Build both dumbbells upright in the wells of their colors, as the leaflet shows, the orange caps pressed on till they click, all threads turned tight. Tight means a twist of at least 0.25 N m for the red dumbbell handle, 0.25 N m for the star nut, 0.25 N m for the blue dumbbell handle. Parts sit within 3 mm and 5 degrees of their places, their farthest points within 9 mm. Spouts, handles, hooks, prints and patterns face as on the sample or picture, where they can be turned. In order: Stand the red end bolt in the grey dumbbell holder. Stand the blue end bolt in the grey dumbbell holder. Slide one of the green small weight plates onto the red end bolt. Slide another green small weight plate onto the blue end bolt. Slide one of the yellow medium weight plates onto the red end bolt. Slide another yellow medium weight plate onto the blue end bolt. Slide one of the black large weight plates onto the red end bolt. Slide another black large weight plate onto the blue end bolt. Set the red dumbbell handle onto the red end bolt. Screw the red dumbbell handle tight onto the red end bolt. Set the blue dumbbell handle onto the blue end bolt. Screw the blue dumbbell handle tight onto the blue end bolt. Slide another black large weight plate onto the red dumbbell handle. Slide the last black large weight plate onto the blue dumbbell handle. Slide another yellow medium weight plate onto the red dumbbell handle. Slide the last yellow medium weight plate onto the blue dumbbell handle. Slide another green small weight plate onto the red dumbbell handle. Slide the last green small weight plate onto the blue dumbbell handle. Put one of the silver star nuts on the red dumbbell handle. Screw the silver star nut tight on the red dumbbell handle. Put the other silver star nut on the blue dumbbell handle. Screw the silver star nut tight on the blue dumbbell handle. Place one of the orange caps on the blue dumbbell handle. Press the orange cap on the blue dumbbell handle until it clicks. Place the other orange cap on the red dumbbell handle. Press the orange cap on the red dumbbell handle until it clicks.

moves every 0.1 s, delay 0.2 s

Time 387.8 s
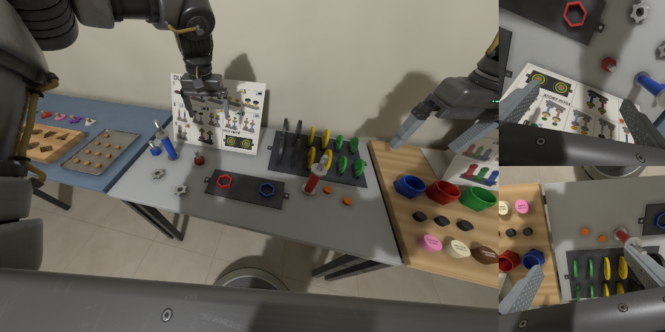C550 R590561314500600500400500506110e626485261 L465583373500600500400500506110e429504322 E504551

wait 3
Re501498501 Le499499501
hold
Re503496503 L500501500e498497502
Re503496503 Le498496503
Re504494504 Le497495503
Re504494504 Le497495503
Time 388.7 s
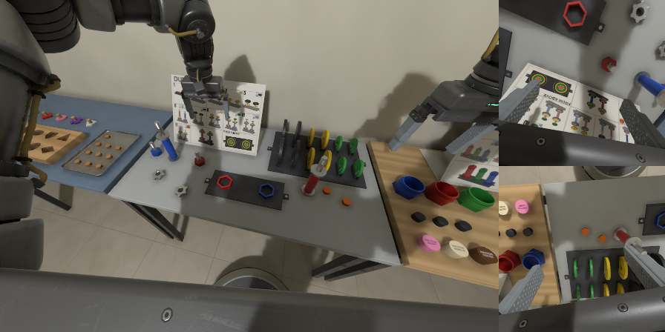C550 R590564314500600500400500506110e626486262 L465586373500600500400500506110e428505323 E504551

R500501500e504493505 Le497495504
Re504493505 Le497494504
Re504492506 Le497494504
Re504491506 Le497493504
Re504490507 Le497493505
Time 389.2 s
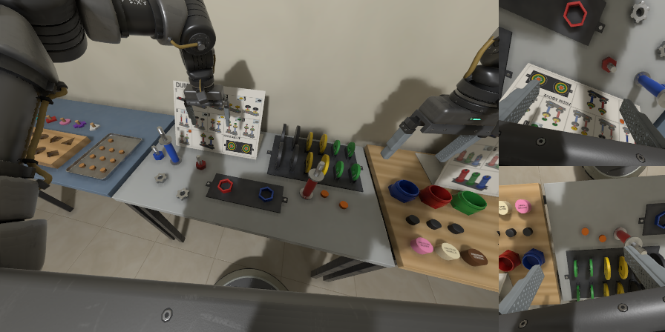C550 R590571314500600500400500506110e628489265 L465593373500600500400500506110e427509325 E504551

Re505490508 Le497492505
Re505489509 Le498491505
Re504489509 Le498492505
Re504489509 Le498492505
Re504489509 Le498492505
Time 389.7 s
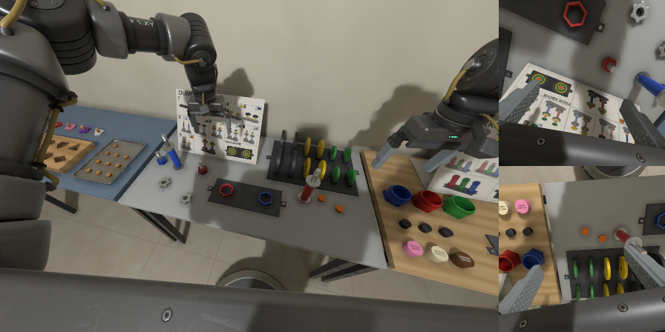C550 R590581314500600500400500506110e630493269 L465603374500600500400500506110e426515328 E504551

Re503488510 L500500500e499491505
Re503488510 Le499492505
Re503489510 Le499492505
Re502489510 Le500492505
Re502489510 Le500492504
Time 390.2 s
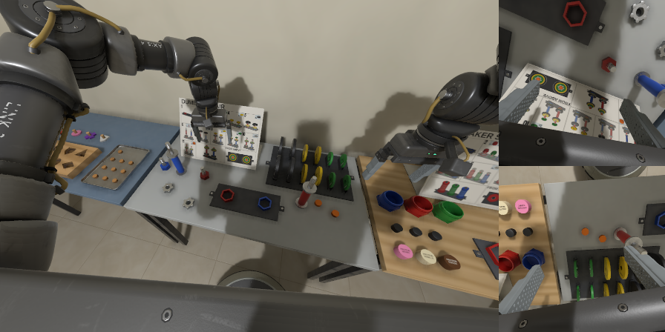C550 R590591314500600500400500506110e632499273 L465613373500600500400500506110e426521330 E504551

Re502490510 Le500492504
Re502490510 Le500492504
Re501490511 Le501493504
Re501490511 Le501493504
Re501490511 Le501492504
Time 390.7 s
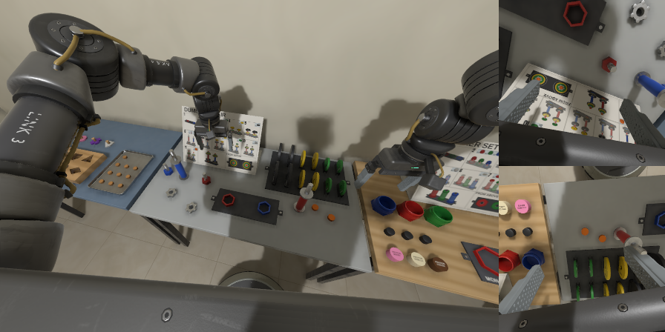C550 R590603314500600500400500506110e633504279 L465625373500600500400500506110e426529332 E504551

Re501490511 Le502492503
Re501491511 Le502493503
Re500491511 Le502493503
Re500491510 Le502493502
Re500492510 Le502493502
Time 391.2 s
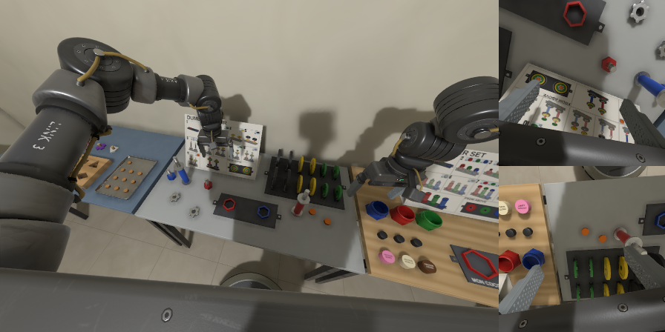C550 R590615314500600500400500506110e633511285 L465637373500600500400500506110e427537334 E504551

Re500493510 Le503493502
Re500492510 Le503493502
Re500492510 Le503493502
Re500493510 L500499500e504493501
R499499499e500494508 Le504494501
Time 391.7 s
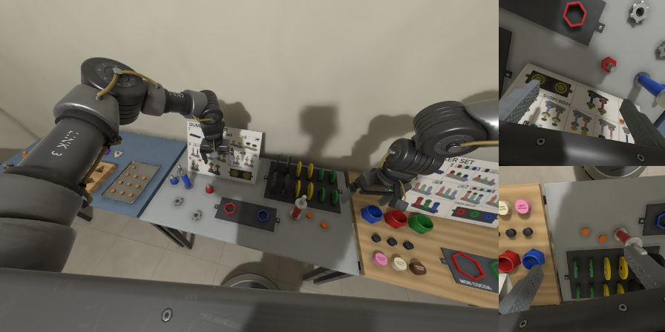C550 R590626314500600500400500506110e632519290 L465648373500600500400500506110e429545335 E504551

Re499494506 Le503495501
Re499495505 Le502496500
R500499500e500496505 Le502496500
Re500496504 Le502497500
Re500497503 Le502497500
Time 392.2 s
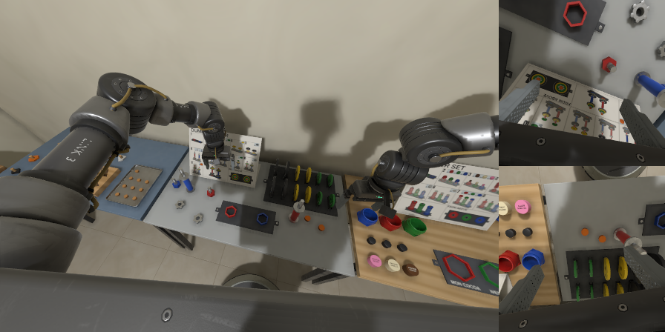C550 R590635314500600500400500506110e632525293 L465657373500600500400500506110e430551335 E504551

Re500497503 Le502497500
hold
R500499500e500498502 L500499500e501498500
Re500498501
L500498500
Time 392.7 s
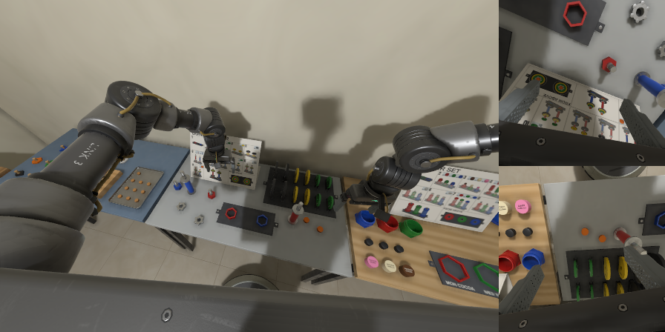C550 R590639314500600500400500506110e632528295 L465661373500600500400500506110e431555335 E504551

hold
hold
R500499500500478500500 L491507499500498500500
R500499500500455500500 L482516499500496500460e484519498
R499499500500442500500 L475528499500494500460e480532496
R498499500500441500500 L473536499500493500460e480542493
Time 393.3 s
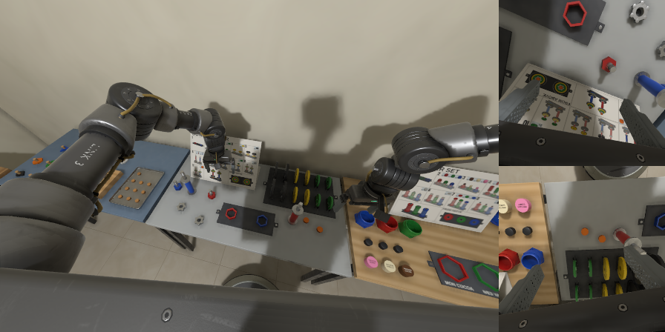C550 R590639314500600500400500497110e632528295 L464662373500600500400500506110e431556335 E504551

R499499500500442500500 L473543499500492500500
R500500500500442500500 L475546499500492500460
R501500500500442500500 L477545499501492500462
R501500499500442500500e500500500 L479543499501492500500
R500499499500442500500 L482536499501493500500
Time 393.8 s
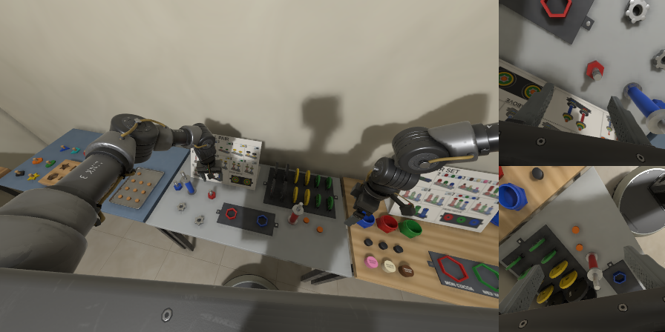C550 R590639314500600500458500409110e631526296 L450683373500600499400500492070e424578331 E504551

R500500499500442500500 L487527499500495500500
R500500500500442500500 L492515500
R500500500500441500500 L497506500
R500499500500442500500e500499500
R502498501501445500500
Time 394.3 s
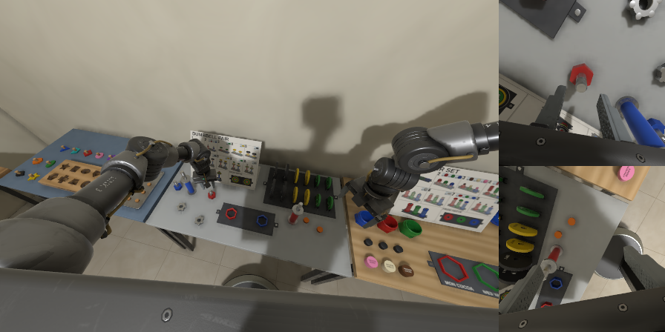C550 R590639314500600500546500411110e630526296 L443697372500600499401500483044e426588328 E504551

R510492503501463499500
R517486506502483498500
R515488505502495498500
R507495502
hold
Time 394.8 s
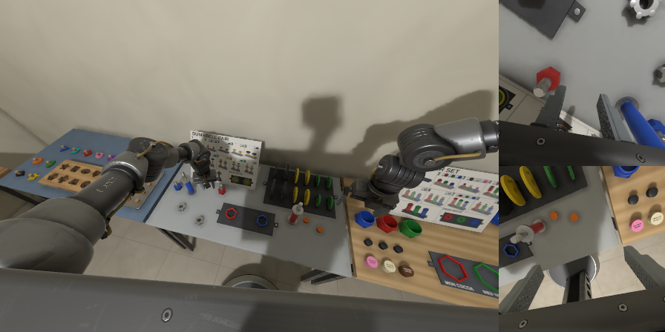C550 R594636315501600502594499466110e632522292 L443697372500600500401500483044e426588328 E504551

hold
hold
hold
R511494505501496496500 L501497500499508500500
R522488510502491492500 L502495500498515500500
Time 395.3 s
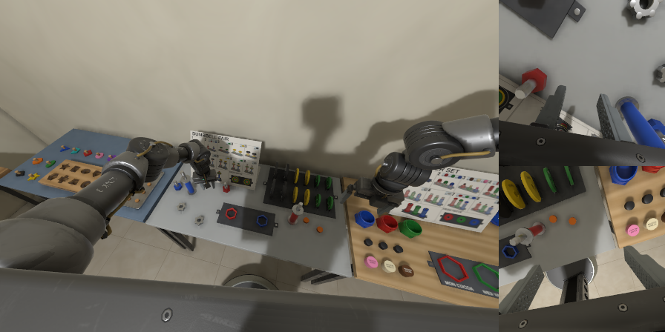C550 R595635316502600502594499466110e632522292 L443697372500600500401500483044e426588327 E504551

R531485515503488489500 L503494501498519500500
R534486516504487489500 L502494500497520500500
R537486517505486488500 L503494500497520500500
R538487516505486488500 L503494500497520501500e513500500
R539489517506486488500 L503495500497519501500e515504498
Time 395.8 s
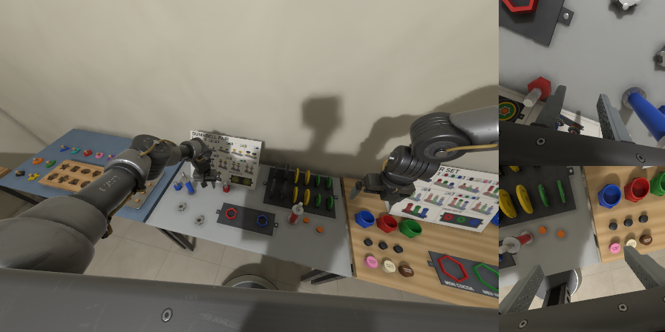C550 R608630322515598509597486482110e632517290 L444695373500600496401500511044e430585329 E504551

R539491517506486489500 L504495500497519501500e515504498
R539492517507486489500 L504495501498520501500e514501500
R539493517508486489500 L504496501498520501500e514499500
R539494517509486490500 L504496501497519501500e518501499
R539495516509486490500 L504496502497519502500e521502498
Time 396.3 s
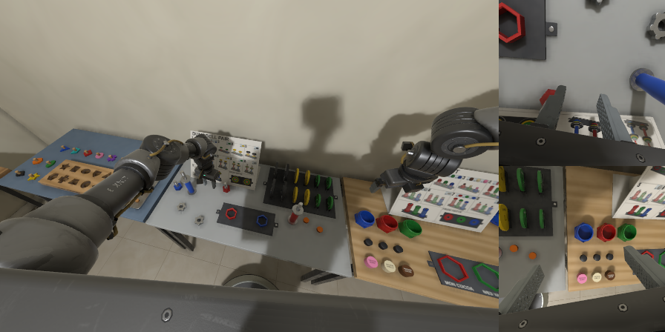C550 R627625330530592525595468504110e637517282 L446692373496600493410500544044e437586328 E504551

R539496517509486491500 L505496502498519502500e519503497
R538497517510486491500 L505496502498520502500
R537498518510486492500 L504498501498519502500
R535499517510486493500 L504498502498520502500
R532500516510487494500 L504498502499520502500
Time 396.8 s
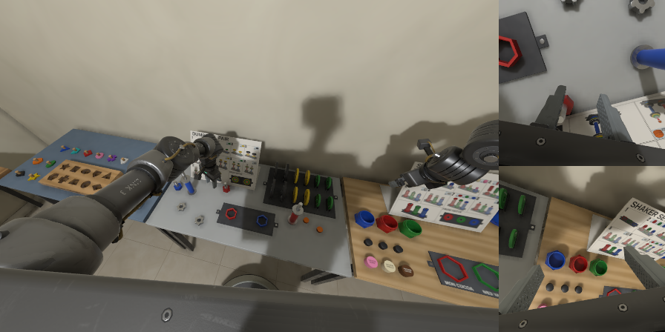C550 R647623339536581546585451519110e649525266 L448690374490599490430500571044e446588327 E504551

R527500514509489495500 L504498503499519502500
R516500509506493496500 L504498503499519502500e513503497
L504499503499519503500e516508494
L505500503499520503500e517510492
L504501503499520503500e517512491
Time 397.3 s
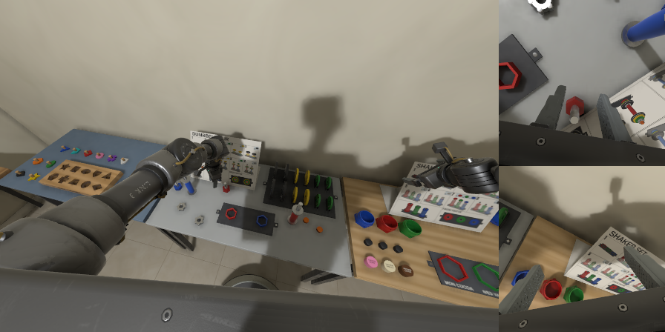C550 R660623346533571562576441526110e655535255 L450689376484598492458500591044e451588326 E504551

L505499503499519502500e512506494
L505499503500519503500e509503496
L505500504500520503500e506500498
L505501504500520503500e504499500
L504501504500519503500e500495503
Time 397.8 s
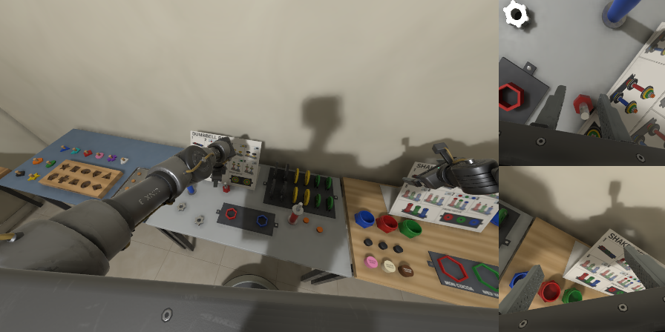C550 R660623346533571563576441526110e655535255 L453689377478598497487500599044e457591324 E504551

L505501504500519503500e499494502
L505501504501519502500e497496502
L506501504501520502500e495497502
L505502504501520503500e493495503
L505502504501520503500e492495504
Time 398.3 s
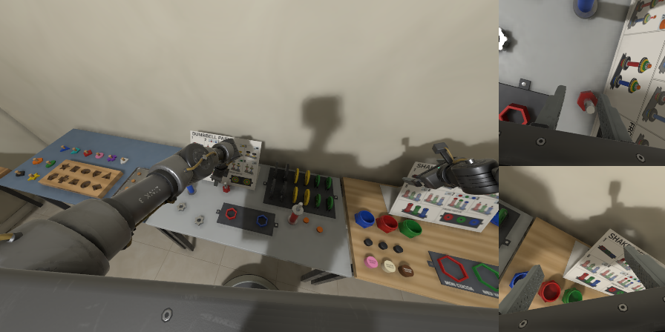C550 R660623346533571563576441526110e655535255 L456690379474596507525500597044e457589324 E504551

L505501505501519502500e490495504
L505502504501519502500e489497504
L505503504502519502500e488497504
L505504504502519502500e488498503
L505504504502519502500e487499503
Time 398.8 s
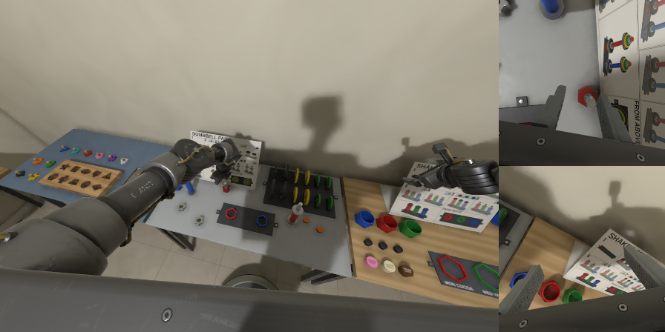C550 R660623346533571563576441526110e655535254 L458691381473595518556500583044e452587326 E504551

L505504504502520502500e486500503
L505503504502520501500e485500504
L505504504502519501500e485500502
L504505503502519501500e484502501
L505505503502520501500e483503501
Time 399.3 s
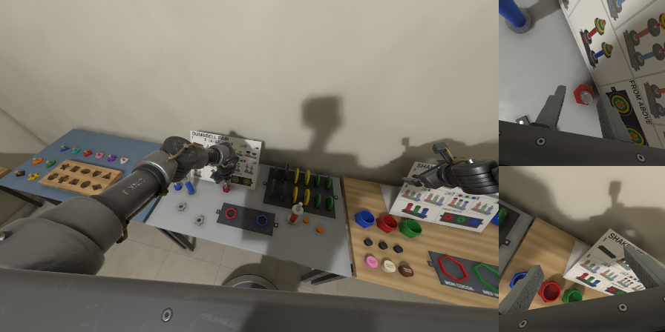C550 R660623346533571563576441526110e655535254 L461693383478593529581500559044e446587328 E504551

L504505503503520501500e482503500
L504506502503519501500e483504500
L503507502503518501500e483505498
L503508502502516500500e485507497
L501505502501510500500
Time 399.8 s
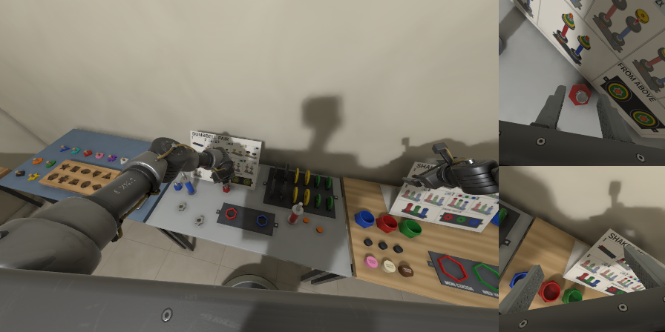C550 R660623346533571563576441526110e655535254 L463695385488591539596500529044e438589328 E504551

hold
L500500500
hold
hold
L501506500501501499500
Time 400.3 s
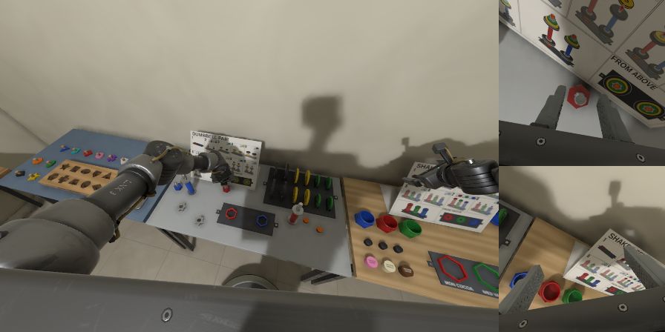C550 R660623346533571563576441526110e655535254 L464697385492591541598500517044e436590327 E504551

L501513500
L501521499
L501524500e513525486
L501522499e512524486
L499515500
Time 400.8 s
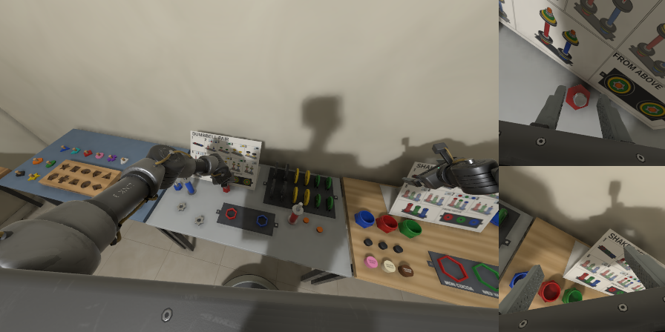C550 R660623346533571563576441526110e655535255 L464702385493590542599499517044e438594325 E504551

hold
hold
hold
L500500500500500500460
L500500500500500500460
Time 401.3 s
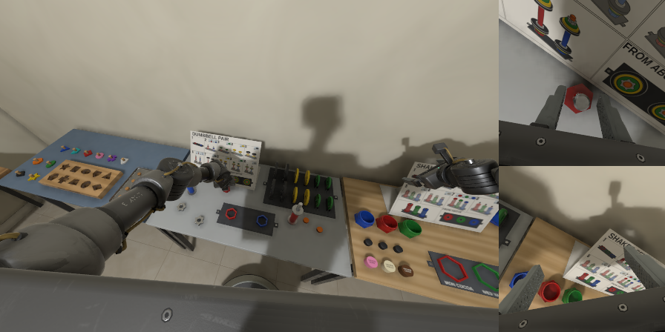C550 R660623346533571563576441526110e655535255 L464709385493590542599499516044e441601321 E504551

L500500500500500500460
L500500500500500500460
hold
hold
hold
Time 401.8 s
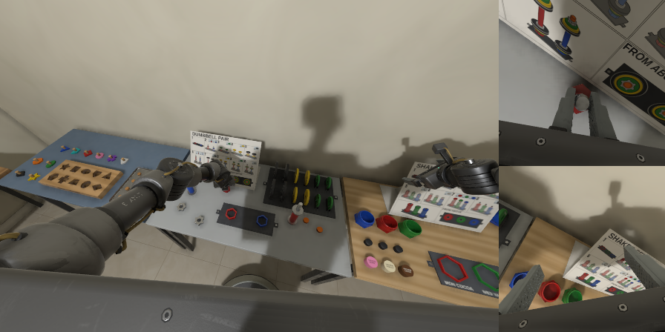C550 R660623346533571563576441526110e655535255 L464709385493590542599500516018e442601321 E504551

hold
L500489500
L500479498500499500500
L502473493500494500500
L507476482500490500500
L512480475500486500500
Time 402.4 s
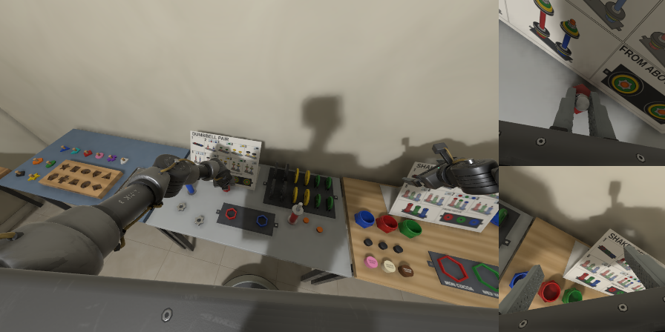C550 R660623346533571563576441526110e655535254 L464705385493590542599500517018e438598323 E504551

L515485473500483500500
L518489472500482500500
L519491472500481500500
L519493472500481500500
L520495471499482500500
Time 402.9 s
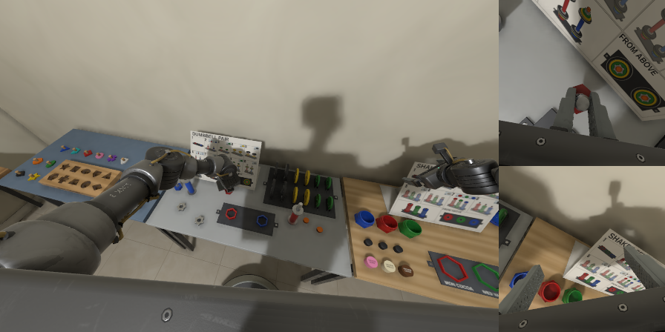C550 R660623346533571563576441526110e655535254 L471696372482591539590500543018e439595325 E504551

L520499471499482500500
L520503471500482500500
L517508475500486500500
L513511479500490500500
L506508487
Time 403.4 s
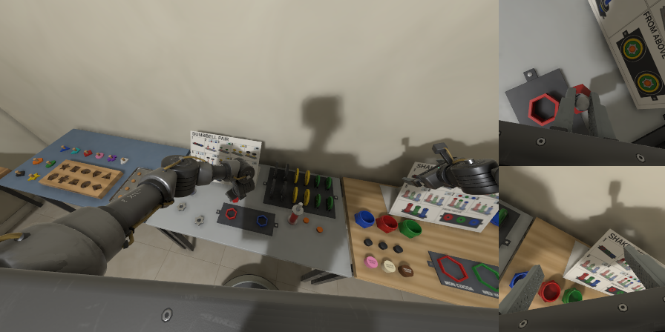C550 R660623346533571563576441526110e655535254 L480696358472591531573500568018e452600320 E504551

hold
hold
hold
hold
L491499490
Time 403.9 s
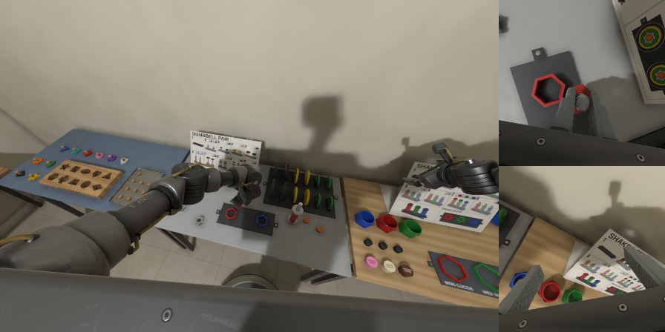C550 R660623346533571563576441526110e655535254 L483698354470591529569500573018e454602318 E504551

L482500481501501501500
L477502476e473505502
L480503479
L486504486
L492506492
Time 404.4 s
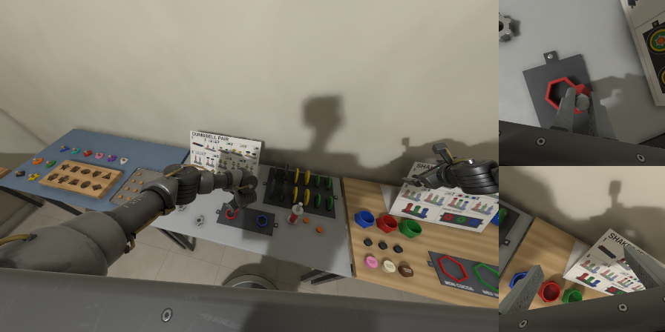C550 R660623346533571563576441526110e655535254 L477699348470590530569499572018e447604318 E504551

L498508497
L499511499
L500512499
L500512499
L500510500
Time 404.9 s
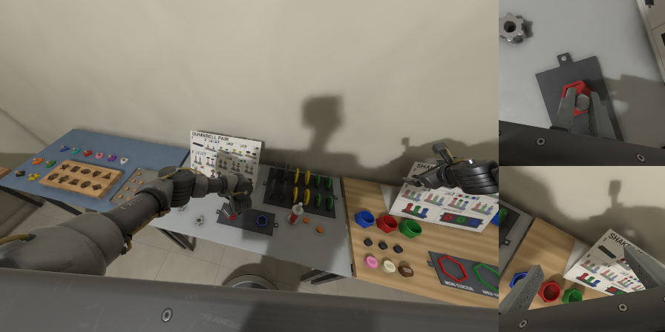C550 R660623346533571563576441526110e655535254 L473703344469590530569500572018e443606317 E504551

R500500500 L500507500500500500522
L500503500
hold
hold
hold
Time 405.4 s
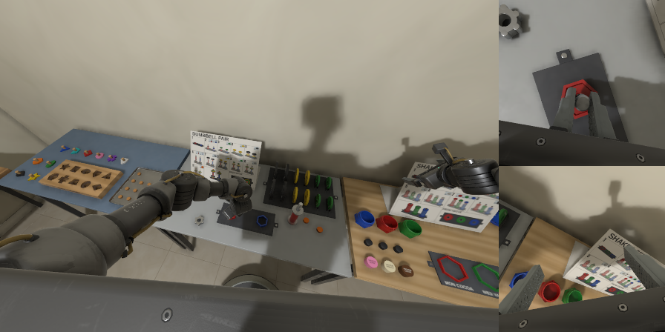C550 R660623346533571563576441526110e655535255 L474707344469590530569500572023e445608316 E504551

hold
hold
hold
hold
L499487500
L496474500
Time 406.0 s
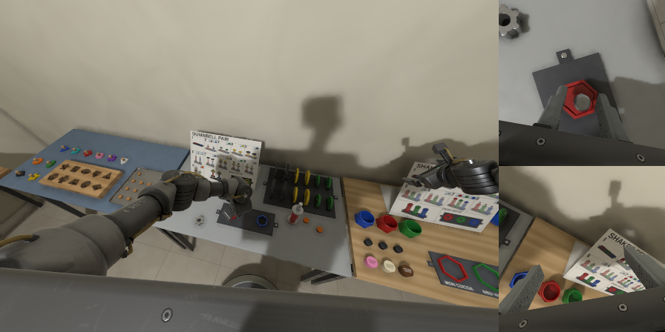C550 R660623346533571563576441526110e655535255 L473707345469590530569500572040e445608316 E504551

L482469502500503499500
L464472503499507499500
L450477505499510499500
L445480507499511499504
L443484508499511500500e436476502
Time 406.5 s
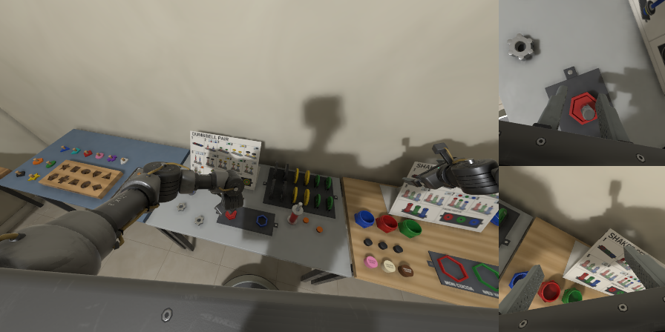C550 R660623346533571563576441526110e655535254 L464695345472591531574500568040e433603320 E504551

L444485509499510500500e438475497
L444486510499511500500e438474492
L445488512499511499500e439473487
L444490514500511499500
L443491517500511500500
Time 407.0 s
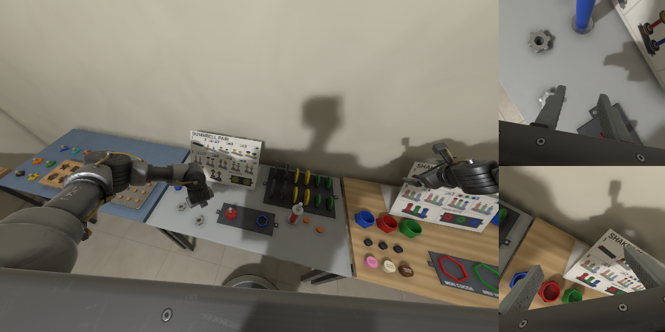C550 R660623346533571563576441526110e655535254 L434687350479591535586500551044e395589318 E504551

L445493519500511500500
L445494522500511500500
L449497527501511500500
L451500531501511500500
L456506537501512500500
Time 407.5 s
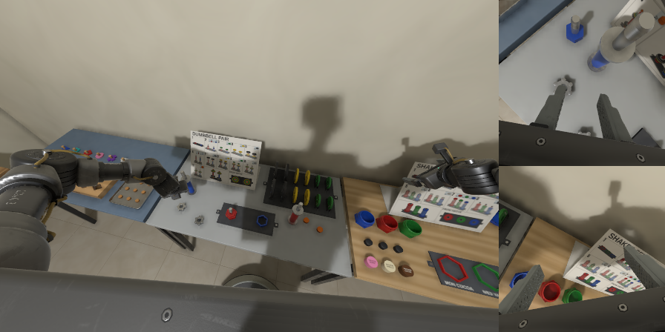C550 R660623346533571563576441526110e655535254 L406684360486591538594500534044e374579308 E504551

L463512542501512500500e507502505
L475519545501511500500
L486524545501510500500
L495526537501509501500
L500523527501507501500
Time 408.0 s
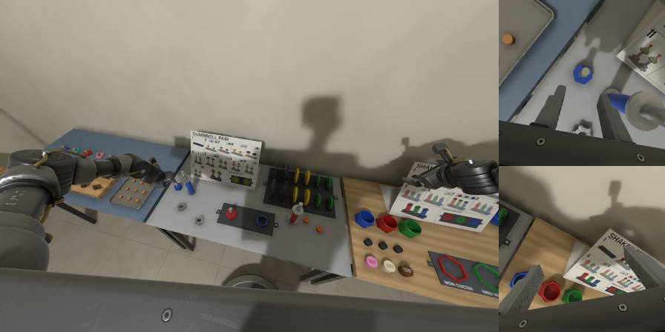C550 R660623346533570563576441526110e656535254 L390691381495591541599499515044e380583311 E504551

L502515514
hold
L501501500
hold
hold
